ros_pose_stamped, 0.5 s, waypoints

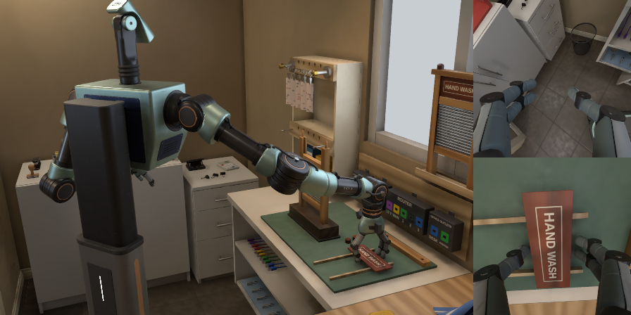R 343 -703 30, 1 0 -100, 75 -66 1, 71, tips 0 -45 145, 12 44 147, -12 44 147. L 419 306 113, 60 14 -79, -19 -93 -31, 49, tips 0 33 145, 12 -33 146, -12 -33 146. Base. Camera -1019 -1014 803, 82 49 -30, 50 -87 -3
right_pose: {position: {x: 0.3431, y: -0.7032, z: 0.0303}, orientation: {x: 0.911, y: 0.413, z: 0.003, w: 0.004}}
right_gripper: {position: 0.0714}
right_thumb: {thumb_x: 0.0000, thumb_y: -0.0449, thumb_z: 0.1453}
right_index: {index_x: 0.0115, index_y: 0.0435, index_z: 0.1469}
right_middle: {middle_x: -0.0115, middle_y: 0.0437, middle_z: 0.1465}
left_pose: {position: {x: 0.4188, y: 0.3062, z: 0.1130}, orientation: {x: -0.936, y: 0.140, z: -0.300, w: 0.120}}
left_gripper: {position: 0.0489}
left_thumb: {thumb_x: 0.0000, thumb_y: 0.0333, thumb_z: 0.1450}
left_index: {index_x: 0.0115, index_y: -0.0325, index_z: 0.1462}
left_middle: {middle_x: -0.0115, middle_y: -0.0329, middle_z: 0.1464}
base: {forward: 0.0000, left: 0.0000, turn_left: 0.000}

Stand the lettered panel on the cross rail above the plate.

right_pose: {position: {x: 0.3423, y: -0.7027, z: 0.0297}, orientation: {x: 0.910, y: 0.414, z: 0.003, w: 0.004}}
right_gripper: {position: 0.0601}
right_thumb: {thumb_x: 0.0000, thumb_y: -0.0383, thumb_z: 0.1453}
right_index: {index_x: 0.0115, index_y: 0.0373, index_z: 0.1469}
right_middle: {middle_x: -0.0115, middle_y: 0.0373, middle_z: 0.1465}
left_pose: {position: {x: 0.4190, y: 0.3062, z: 0.1129}, orientation: {x: -0.936, y: 0.140, z: -0.300, w: 0.120}}
left_thumb: {thumb_x: 0.0000, thumb_y: 0.0335, thumb_z: 0.1450}
left_index: {index_x: 0.0115, index_y: -0.0326, index_z: 0.1462}
left_middle: {middle_x: -0.0115, middle_y: -0.0327, middle_z: 0.1463}
base: {forward: 0.0001, left: 0.0000, turn_left: 0.000}
